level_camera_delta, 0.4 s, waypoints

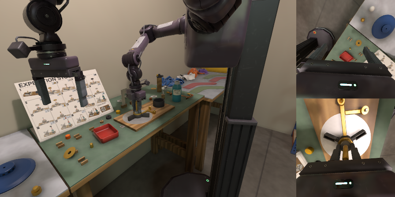R -78 377 789, 0 100 0, 75 0 -67, 29. L -241 153 395, 0 100 0, -98 0 20, 110. Base. Camera 434, -1 36 93, 100 4 0

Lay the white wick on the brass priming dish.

R500499500500500500513 L500500500 B500500500
